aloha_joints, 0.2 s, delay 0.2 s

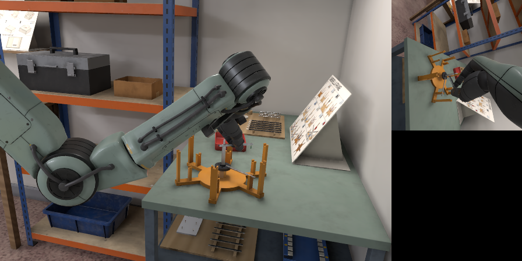R joints -20 32 94 56 -105 -96, 570 364 193, 31 44 -84, -67 73 13, 0, tips 19 46 148, 22 66 150, 8 54 76, -13 51 67. Torso joints 659. Base. Camera 646 -372 470, -22 92 -32, 97 24 3
[-0.343, 0.561, 1.645, 0.969, -1.831, -1.674, 0.00, 0.019, 0.046, 0.148, 0.022, 0.066, 0.150, 0.008, 0.054, 0.076, -0.013, 0.051, 0.067, 0.659, 0.000, 0.000, 0.000]

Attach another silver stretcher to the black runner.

[-0.432, 0.676, 1.331, 1.061, -1.911, -2.037, 0.00, 0.022, 0.058, 0.144, 0.024, 0.054, 0.146, 0.008, 0.053, 0.077, -0.013, 0.051, 0.068, 0.659, 0.000, 0.000, 0.000]
